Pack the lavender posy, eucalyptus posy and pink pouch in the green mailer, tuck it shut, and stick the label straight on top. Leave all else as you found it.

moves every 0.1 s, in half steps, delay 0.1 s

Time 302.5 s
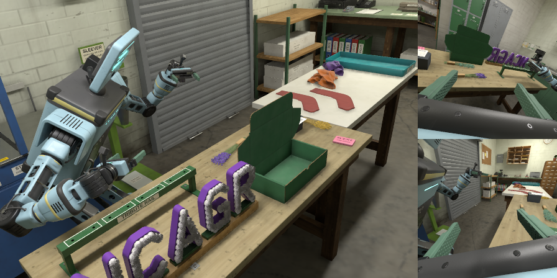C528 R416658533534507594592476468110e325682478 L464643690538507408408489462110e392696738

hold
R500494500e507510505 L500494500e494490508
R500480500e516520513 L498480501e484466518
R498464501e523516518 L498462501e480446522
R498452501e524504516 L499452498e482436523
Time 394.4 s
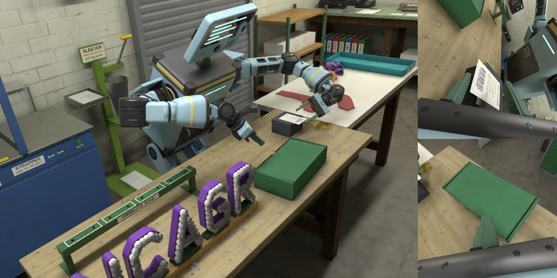C528 R540663543566574514521500402000e432606510 L600682638413535465452426546063e598636710

hold
L500500500500500500494
hold
L500500500500500500494
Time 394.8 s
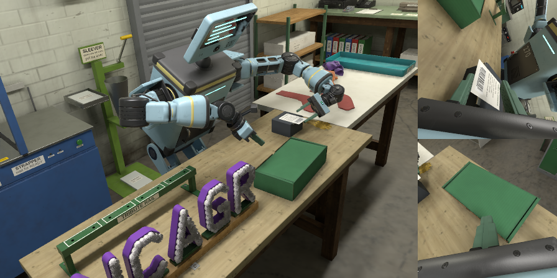C528 R540663543566574514521500402000e432606510 L600682638413535465451426546051e598636710

hold
L497500503500500500494
hold
L495500504501502502494
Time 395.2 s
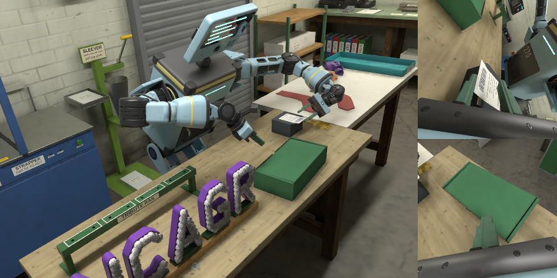C528 R540663543566574514521500402000e432606510 L601682637413536465451426546040e598636710

hold
L494502505501502502494
hold
L498502501500500500494
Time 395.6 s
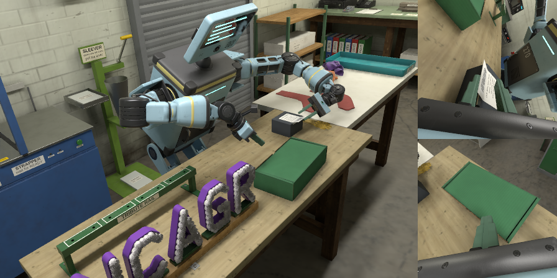C528 R540663543566574514521500402000e432606510 L600682638413535465451426546029e598636710

hold
L501500502500500500494
hold
L500500500500502500494
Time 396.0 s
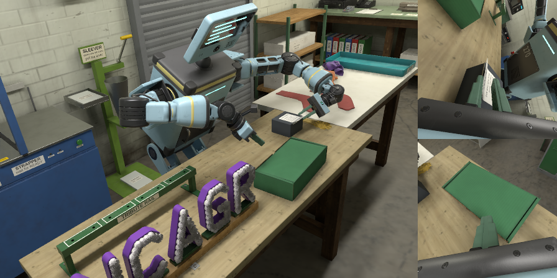C528 R540663543566574514521500402000e432606510 L600682638413535465451426546017e598636710

hold
L500500500500500500497
L500500500
L500500500500500500497
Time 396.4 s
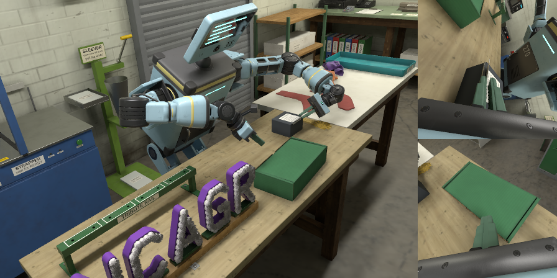C528 R540663543566574514521500402000e432606510 L600682638413535466452426547005e598636710

hold
L500496500
L497482503
L492468506
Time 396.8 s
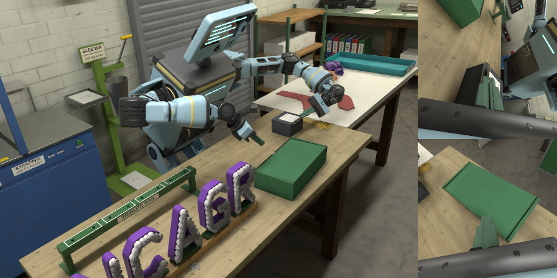C528 R540663543566574514521500402000e432606510 L600682638413535466452426547000e598636710

L488462510
L486458512
L486454514
L486452514
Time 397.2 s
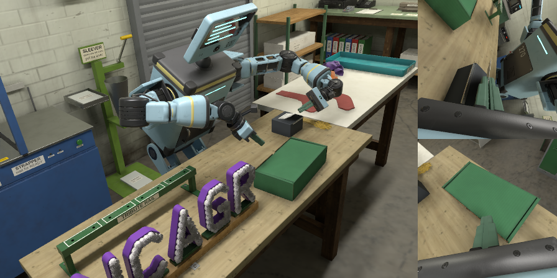C528 R540663543566574514521500402000e432606510 L598674640413535466452426546000e597634715

L495442507
L505436496
L509446489e505480491
L509460489
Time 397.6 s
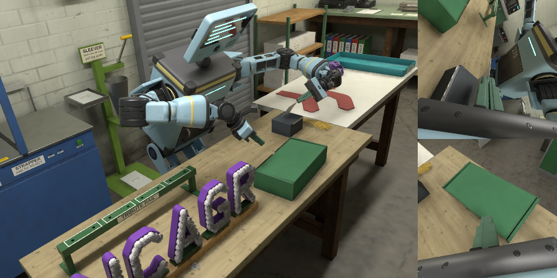C528 R540663543566574514521500402000e432606510 L597662641413535465451426546000e595631719

L508476494
hold
hold
hold
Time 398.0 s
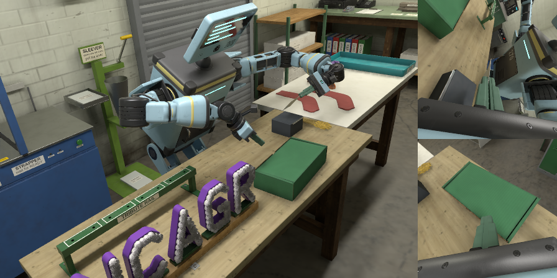C528 R540663543566574514521500402000e432606510 L598656640413535465452426546000e596629717

L491502474
L482504444499498498500
L477504423497498497500
L474504413497496497500
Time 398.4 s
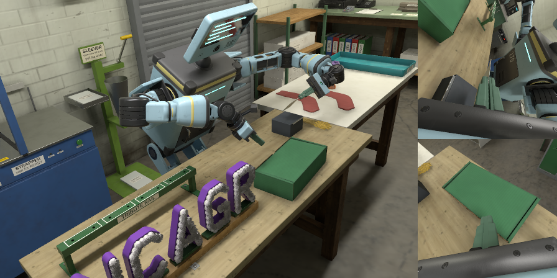C528 R540663543566574514521500402000e432606510 L596656634413535465451426547000e597629714

L471504407497496497500
L470504402497496497500e518494438
L470504399497496497500e516490432
L472504401496496495500e511494436
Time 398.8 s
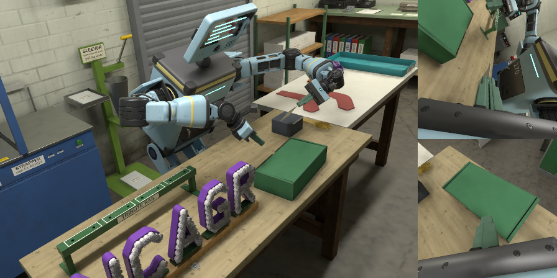C528 R540663543565574514521500402000e432606510 L590657613415537462448428547000e601628702

L470506402496496495500e510500429
L470508402497496497500e506500427
L472504401497496497500e502500425
L472504401497494497500e498500426
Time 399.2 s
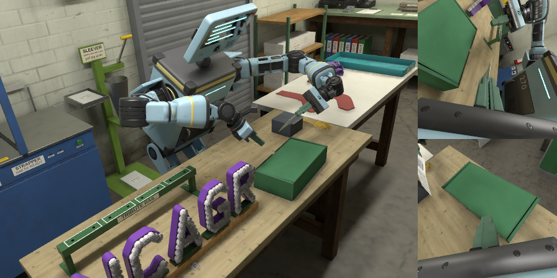C528 R540663543565574514521500402000e432606510 L583659591417538460445431547000e603628686

L470506402497496497500e494502421
R504500502 L472504401496496495500e490502417
R519506513501504502500 L472506401496496495500e485504416
R537508526500508500500 L473506405497496497500e479502419
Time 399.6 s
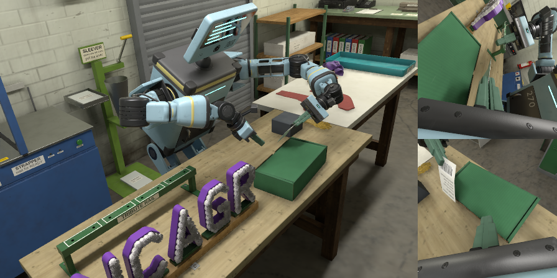C528 R540663543565574514521500402000e433606510 L577660569419540457442433547000e602628667

R555518540500512500500 L481526427500496500500
R567524548500516500500 L492548450503496503500
R571526550500518500500 L506554469
R567530546502516499500e595510522 L516550482
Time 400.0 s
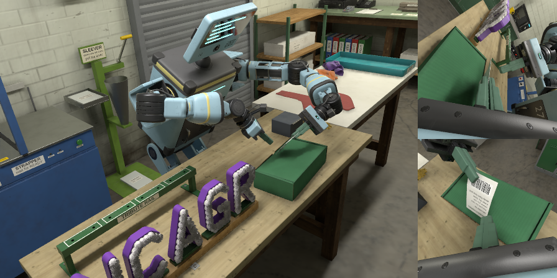C528 R551667551566575508512500401000e449604512 L572665553420540455441434546000e597632652

R551542533502510499500e576522519 L517546486500500500500
R535554517500506500500e552532509 L514542488
R521554506e533540501 L512538490
R511548501e520536499 L511532491
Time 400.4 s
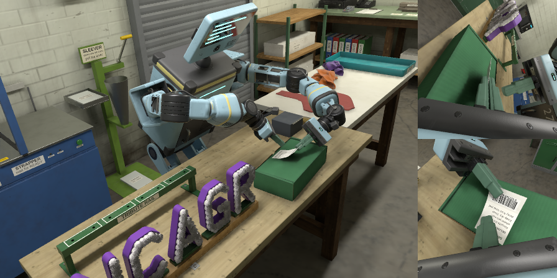C528 R563676559567575503503501400000e466609516 L576676549420539455441433546000e594638645

R506540500e512526498 L506520495
R503528500
R498518501
hold
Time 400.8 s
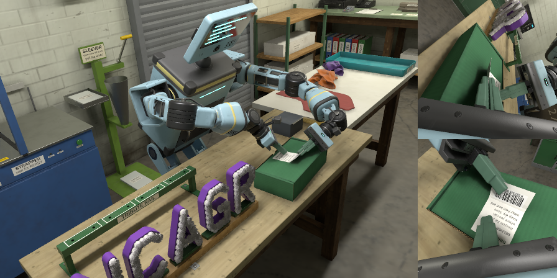C528 R565684559567574502503501400000e470615516 L577680548420539455441433546000e593641643

hold
L500502500500500500514
hold
hold
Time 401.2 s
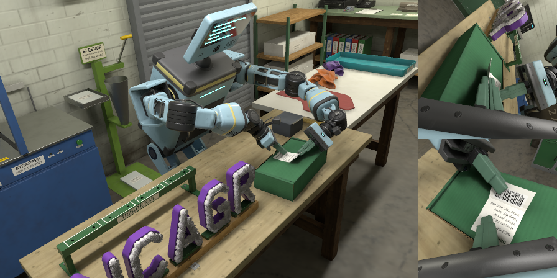C528 R565684559567574502503500400000e469615515 L577680548420539455441433546006e593641643

hold
hold
hold
L504498502
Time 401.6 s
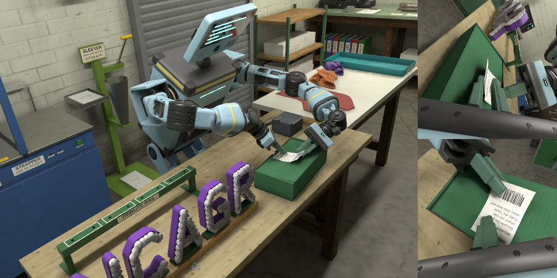C528 R565684559568574502503500400000e469615515 L577680548420539455441433546015e593641643

L518492509
L532484520500500500526
L533476530500498497500
R499506498 L525470539502494493500
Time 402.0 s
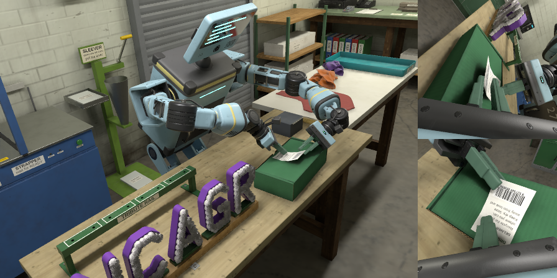C528 R565684559568574502503500400000e469615515 L580678550420540455441433546014e594641644

R499492498 L515462552503490487500
R503476497 L505458561501486483500
R518472487 L501456570500484482500e526436612
R537484472 L500456578502484480500
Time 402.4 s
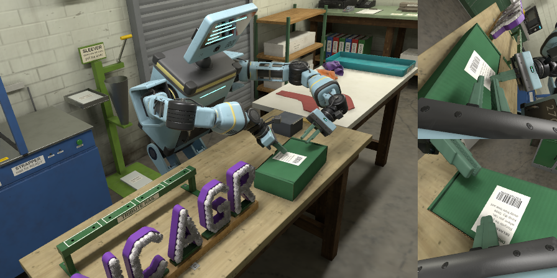C528 R565682558567574503503501400000e469614516 L584671561428547449432439540018e601632662

R537500469e515496508 L500460584503486482500
R526512478e512502505 L498466585501488483500
R514520488e510510502 L497470586501488483500
R503526497e508516501 L498470585501488483500
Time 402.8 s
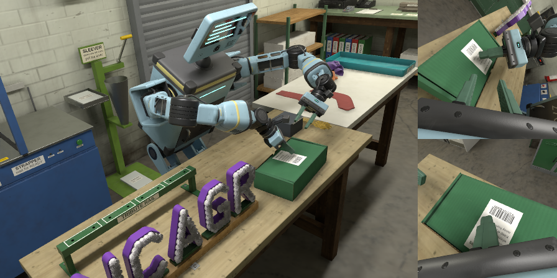C528 R572681553567574503503501400000e472612517 L585662579442557442420449531040e602619686

R500520500 L498474569503490487500
L498482551502492490500
R500494500 L500492528
R502478499 L501498510
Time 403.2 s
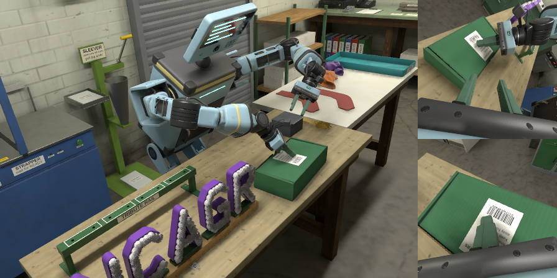C528 R573684553567574502503500400000e473614517 L584656594454563438412458523040e598615705

R520470486 L501500502500500500500
R535482470
R537500472e520498512
R526514478
